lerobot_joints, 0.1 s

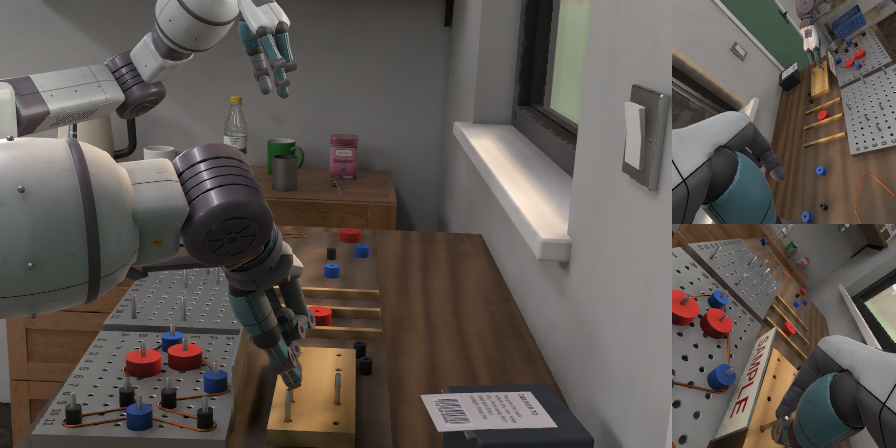R joints -42 105 82 100 124 -58 -72, 734 -382 69, 31 5 -95, 12 99 9, 0, tips 21 48 153, 24 70 155, 9 54 87. L joints 128 63 -52 110 104 -85 -16, 665 271 299, 19 6 -98, -45 89 -4, 33, tips 21 -21 153, 22 -95 155, 8 -54 93. Torso joints 269. Camera 770 -1279 463, 1 97 -25, 100 0 4
{"right_j1.pos": -41.7, "right_j2.pos": 104.9, "right_j3.pos": 82.1, "right_j4.pos": 100.3, "right_j5.pos": 124.3, "right_j6.pos": -58.2, "right_j7.pos": -71.5, "right_grip.pos": 0, "right_thumb_x.pos": 21.2, "right_thumb_y.pos": 48.2, "right_thumb_z.pos": 153.0, "right_index_x.pos": 24.4, "right_index_y.pos": 69.6, "right_index_z.pos": 154.8, "right_middle_x.pos": 9.0, "right_middle_y.pos": 54.3, "right_middle_z.pos": 87.4, "left_j1.pos": 127.6, "left_j2.pos": 63.2, "left_j3.pos": -52.4, "left_j4.pos": 109.7, "left_j5.pos": 103.7, "left_j6.pos": -85.2, "left_j7.pos": -15.8, "left_grip.pos": 28, "left_thumb_x.pos": 21.4, "left_thumb_y.pos": -20.9, "left_thumb_z.pos": 153.5, "left_index_x.pos": 21.7, "left_index_y.pos": -94.6, "left_index_z.pos": 154.8, "left_middle_x.pos": 8.2, "left_middle_y.pos": -54.2, "left_middle_z.pos": 93.0, "t1.pos": 268.9}

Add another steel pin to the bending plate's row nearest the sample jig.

{"right_j1.pos": -40.1, "right_j2.pos": 105.1, "right_j3.pos": 82.4, "right_j4.pos": 100.5, "right_j5.pos": 124.4, "right_j6.pos": -59.5, "right_j7.pos": -70.1, "right_grip.pos": 0, "right_thumb_x.pos": 22.2, "right_thumb_y.pos": 55.2, "right_thumb_z.pos": 151.0, "right_index_x.pos": 25.4, "right_index_y.pos": 62.7, "right_index_z.pos": 152.8, "right_middle_x.pos": 9.0, "right_middle_y.pos": 54.3, "right_middle_z.pos": 83.4, "left_j1.pos": 127.6, "left_j2.pos": 63.3, "left_j3.pos": -52.4, "left_j4.pos": 109.7, "left_j5.pos": 103.7, "left_j6.pos": -85.2, "left_j7.pos": -15.8, "left_grip.pos": 28, "left_thumb_x.pos": 21.5, "left_thumb_y.pos": -21.2, "left_thumb_z.pos": 153.5, "left_index_x.pos": 21.5, "left_index_y.pos": -94.6, "left_index_z.pos": 154.8, "left_middle_x.pos": 8.2, "left_middle_y.pos": -53.7, "left_middle_z.pos": 93.2, "t1.pos": 269.2}
